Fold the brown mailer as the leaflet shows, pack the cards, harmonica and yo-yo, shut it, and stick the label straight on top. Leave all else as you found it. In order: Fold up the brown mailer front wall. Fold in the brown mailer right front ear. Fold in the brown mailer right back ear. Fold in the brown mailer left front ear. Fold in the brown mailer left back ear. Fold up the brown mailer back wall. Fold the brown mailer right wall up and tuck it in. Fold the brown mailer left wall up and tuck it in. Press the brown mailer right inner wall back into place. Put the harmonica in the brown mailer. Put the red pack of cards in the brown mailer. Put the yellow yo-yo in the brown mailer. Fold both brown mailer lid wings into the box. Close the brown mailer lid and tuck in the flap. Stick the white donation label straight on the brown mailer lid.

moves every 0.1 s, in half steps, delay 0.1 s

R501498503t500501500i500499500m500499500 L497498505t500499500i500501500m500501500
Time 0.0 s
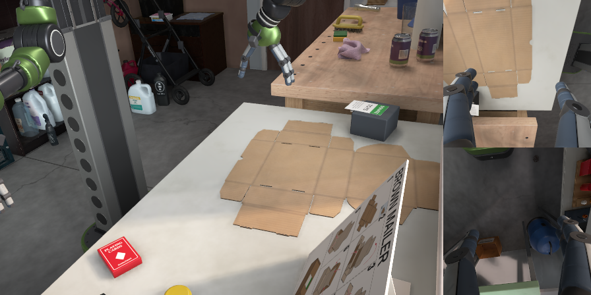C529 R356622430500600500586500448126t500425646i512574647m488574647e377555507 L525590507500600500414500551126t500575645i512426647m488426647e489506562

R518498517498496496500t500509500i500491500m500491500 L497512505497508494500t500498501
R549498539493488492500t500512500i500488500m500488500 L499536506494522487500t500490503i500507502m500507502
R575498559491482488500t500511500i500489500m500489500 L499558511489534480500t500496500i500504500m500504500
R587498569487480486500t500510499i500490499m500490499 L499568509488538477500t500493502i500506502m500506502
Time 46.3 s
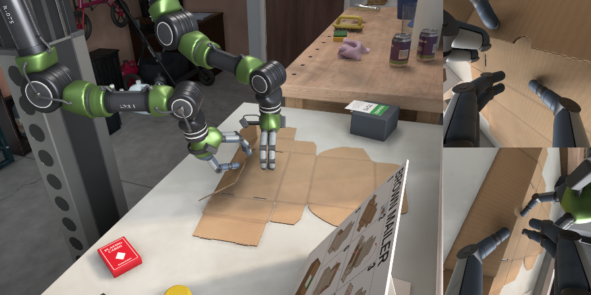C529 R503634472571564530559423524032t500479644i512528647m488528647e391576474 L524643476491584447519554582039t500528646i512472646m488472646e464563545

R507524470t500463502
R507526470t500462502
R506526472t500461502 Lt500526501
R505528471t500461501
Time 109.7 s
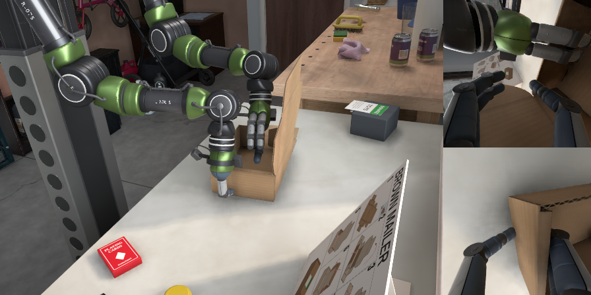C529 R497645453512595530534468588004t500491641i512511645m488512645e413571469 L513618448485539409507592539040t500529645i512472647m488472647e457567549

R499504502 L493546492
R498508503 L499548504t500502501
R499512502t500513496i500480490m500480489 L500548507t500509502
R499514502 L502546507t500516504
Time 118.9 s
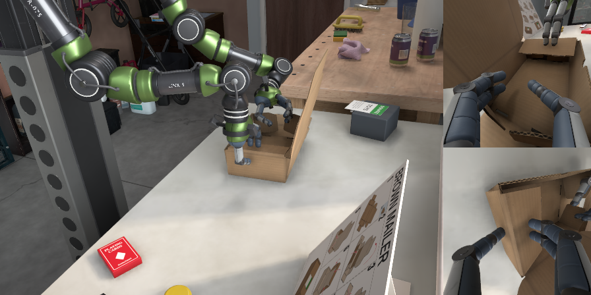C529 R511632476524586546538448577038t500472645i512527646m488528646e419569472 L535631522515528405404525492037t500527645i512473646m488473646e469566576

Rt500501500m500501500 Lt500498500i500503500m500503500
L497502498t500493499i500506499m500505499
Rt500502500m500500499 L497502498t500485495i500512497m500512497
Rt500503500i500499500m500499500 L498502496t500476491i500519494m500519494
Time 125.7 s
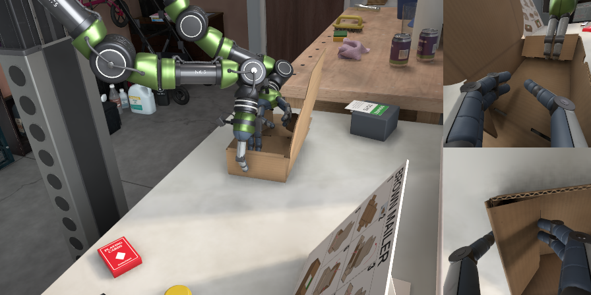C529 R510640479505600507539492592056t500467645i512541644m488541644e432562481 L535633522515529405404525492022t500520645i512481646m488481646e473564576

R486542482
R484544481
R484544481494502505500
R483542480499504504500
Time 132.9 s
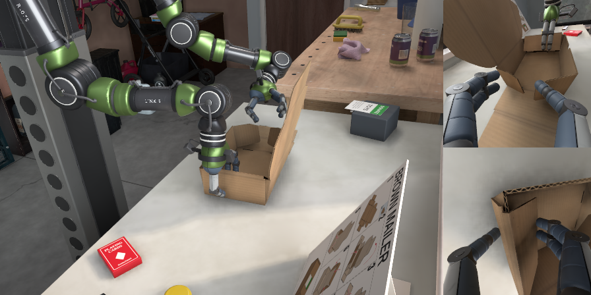C529 R494641456516592536537460584057t500464645i512539647m488539647e407573470 L528626522504530405403526504058t500539646i512463647m488463647e464569576

hold
R496500499
R493498500
R491498498
hold
R496498499
hold
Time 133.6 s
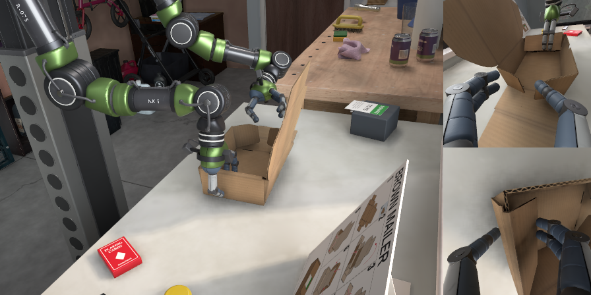C529 R493640456516592536537460584057t500464645i512539647m488539647e407573470 L528626522504530405403526504058t500539646i512463647m488463647e463569576

hold
L489520502
L477540498500498500500
L467544475
L461532448
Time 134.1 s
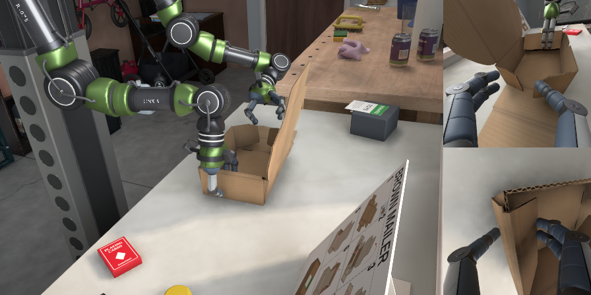C529 R493640456516592536537460584057t500464645i512539647m488539647e407573470 L526629522504530405403526504058t500539646i512463647m488463647e464569576

L457516427
L456506422
L467500440
L483498470
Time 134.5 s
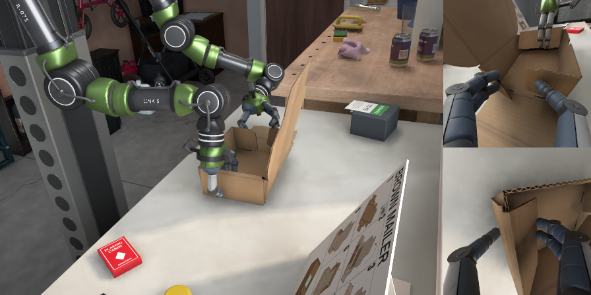C529 R493641456516592536537460584057t500464645i512538647m488539647e407573470 L520633511505530405403526503058t500538646i512463647m488463647e459571573

L504494511
L521488538
L527472548
L524458538
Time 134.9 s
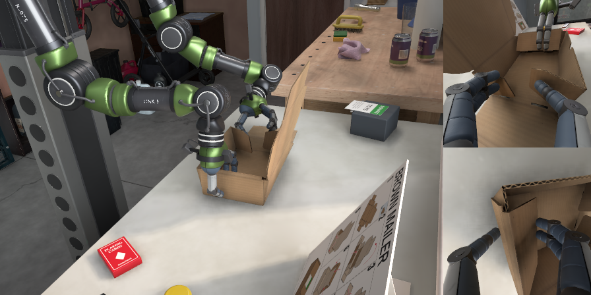C529 R493640456516592536537460584057t500464645i512538647m488539647e407573470 L519633510505530405403526503058t500538646i512463647m488463647e458571572

L515446514
L504446485500502503500
L491464446500506507500
L483484420500510510500
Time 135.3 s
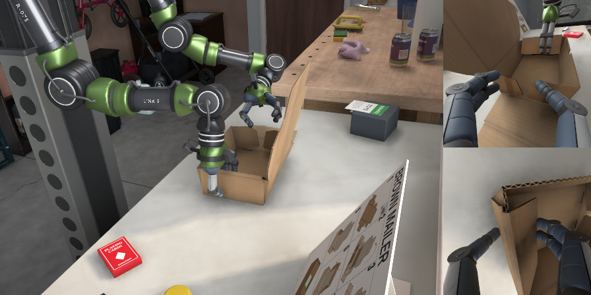C529 R493640456516592536537460584057t500464645i512538647m488539647e407573470 L523625514505530405403525503058t500538646i512463647m488463647e457571574

L486498429498510509500
L490500460
hold
L496498499500500500500
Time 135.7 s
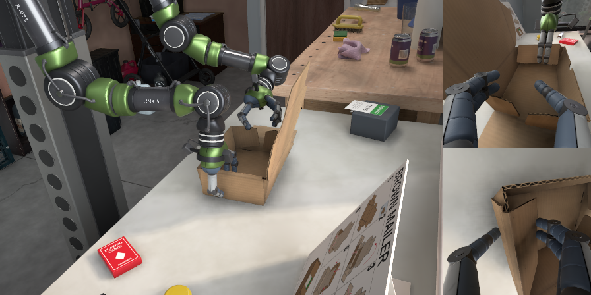C529 R493641456516592536537460584057t500464645i512538647m488539647e407573470 L521623502498530405402520509058t500538646i512463647m488463647e460570570

hold
hold
R498496499505500496500t500503500i500498500m500498500 L500508500
R497494498511500496500t500499500i500499500m500500501 L500516500
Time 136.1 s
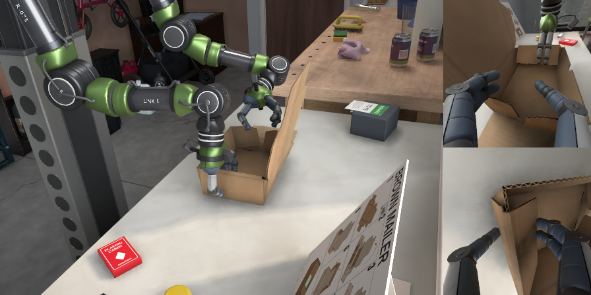C529 R493640456516592536537460584057t500464645i512538647m488539647e406573470 L520623502498530405402520508058t500538646i512463647m488463647e460570570

R495492496515500494500t500499500i500502500m500502500 L498522499
R494492498515498494500t500499500 L498522499
R494494498515498494500 L497520500
R496494499515498494500 L499518502
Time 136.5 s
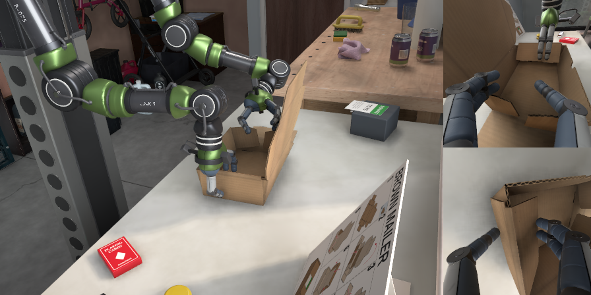C529 R493640456519588543536453581061t500462645i512540647m488540647e405573469 L521627502498530405402520508058t500538646i512463647m488463647e462569569

R497494498511500496500 L499516502
L497514500
R497498500 L494514501t500495499i500504500m500504500
L493516500t500488498i500509499m500510499
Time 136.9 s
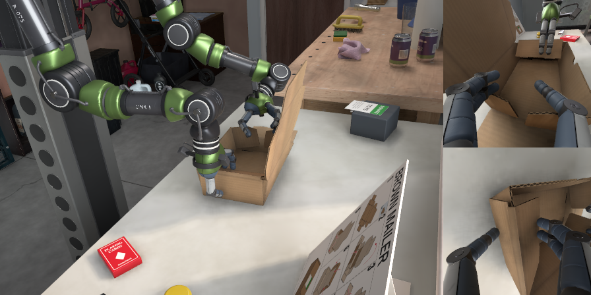C529 R492639456521585549534447578062t500462645i512540647m488541647e405573469 L521629502498530405403521508059t500538646i512463647m488462646e464568569

L490516500t500479495i500517497m500518497
L487514500t500474492i500522495m500524495
L484512501t500482494
Lt500498500i500505500m500507500
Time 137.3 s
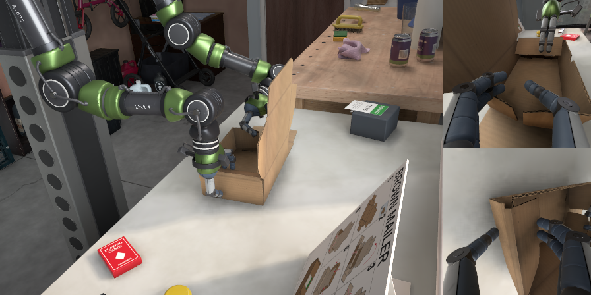C529 R492639456521585549534447578062t500461645i512540647m488541647e405573468 L520630502498531405403520509022t500516641i512479644m488477644e464568569

Rt500501499 L487506500t500510505i500495503m500497502
Lt500514505i500491503m500495502
Lt500513504i500491502m500495501
Lt500511503i500493501m500495501
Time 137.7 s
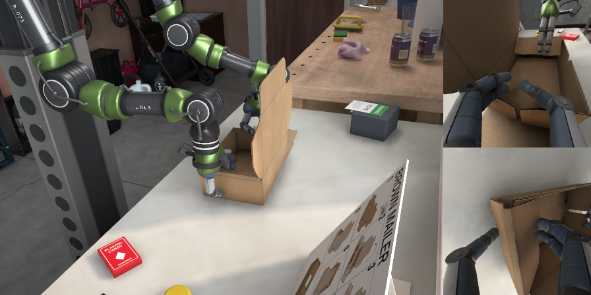C529 R492639456521585549534447578062t500461645i512540647m488541647e405573469 L520630502498531405402520509021t500516642i512480645m488478645e464569569

Lt500509502i500495501m500496501
Rt500502500 Lt500508502i500496501
Lm500498501
Rt500502501 Lt500506500i500498500m500499500
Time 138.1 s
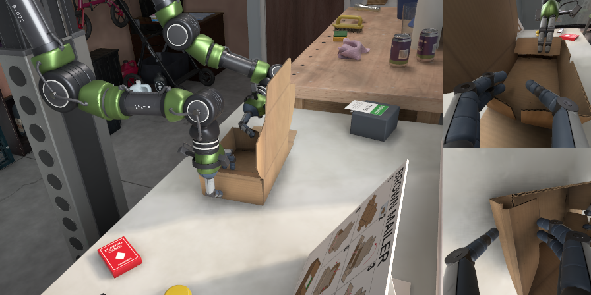C529 R492639456521585549534447578062t500461645i512540647m488541647e405573469 L520630502498531405402520509034t500524645i512473646m488473646e463569569

R500500503 Lt500505500i500498500m500499500
hold
hold
Rt500503500
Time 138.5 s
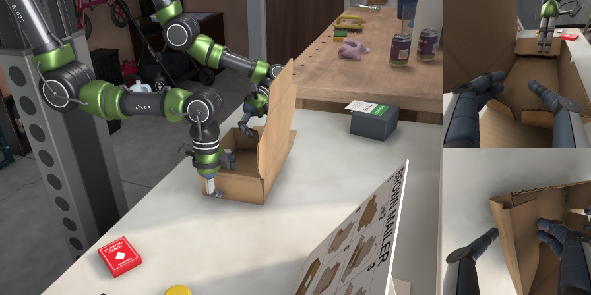C529 R492639456521585548534447578062t500461646i512540647m488541647e405573469 L519630502497532405402519509039t500527645i512472646m488471646e463569569

Li500499500
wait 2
L494510501
L496510499t500501500i500502500m500503500
L498510499t500497500
L500510497t500492498i500506499m500506499
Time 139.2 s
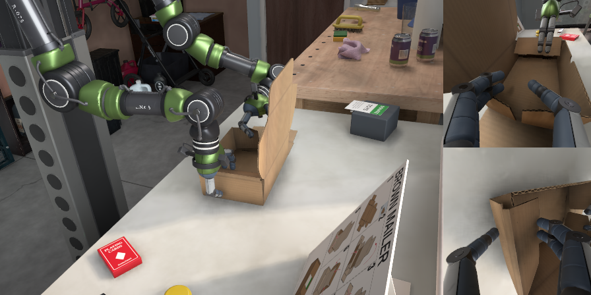C529 R492639456521585548534447578062t500461646i512540647m488541647e405573469 L520630502498531405402520509037t500526645i512472646m488472646e464568569

Rt500503499 L500510497t500486496i500511498m500511498
L501508496t500487496i500512497m500512497
L500508497t500496499i500508499m500507499
Lt500504502i500501501m500501501
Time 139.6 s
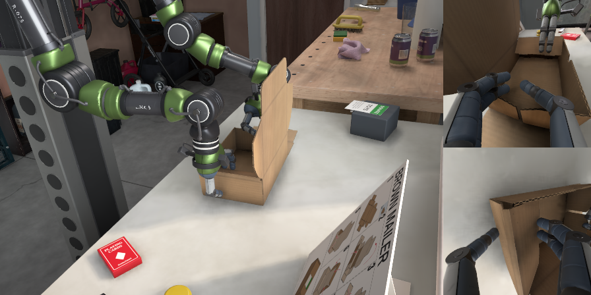C529 R492639456521585548534447578062t500461645i512540647m488541647e405573469 L520631501498531405403521509012t500512641i512483644m488483644e465568568

Lt500508503i500497502m500497502
Rt500504500 Lt500508502i500495501m500496501
L497506500t500507502m500495502
Li500496500m500495501
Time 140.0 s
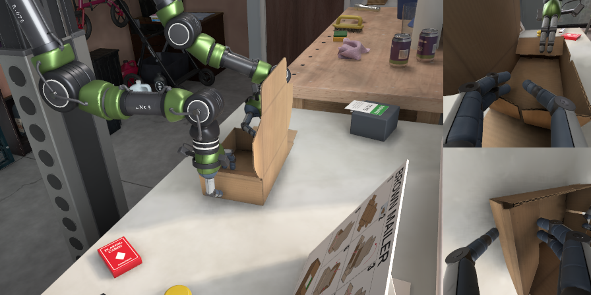C529 R492639456521585548534447578062t500462645i512540647m488541647e405573469 L521630501498531405403521509022t500519644i512479646m488481645e465568568

Lt500504501
Lt500504501i500498501m500496501
hold
Lm500497501
